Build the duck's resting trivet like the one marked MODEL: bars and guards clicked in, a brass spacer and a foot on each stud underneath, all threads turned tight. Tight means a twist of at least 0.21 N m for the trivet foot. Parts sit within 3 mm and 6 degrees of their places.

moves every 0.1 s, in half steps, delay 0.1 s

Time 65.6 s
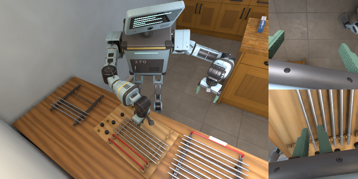C546 R492713381493600505436499423018e446652436 L601696419500600500430500572110e647666476

R534588507490500488500
R520582503495500492500
R510564502497500497500
R504542500
R500520500
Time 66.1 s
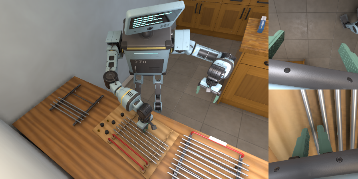C546 R498732382499600500436499423018e447662437 L601696419500600500430500572110e647666476

hold
hold
hold
R500500500500500500482
hold
R501500498
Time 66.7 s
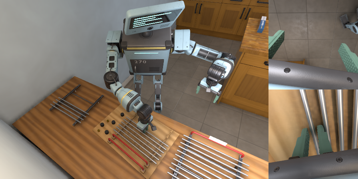C546 R497734382499600500436499423017e447663437 L601696419500600500430500572110e647666476

hold
R500496500
R498478499
R498452499
R500418500
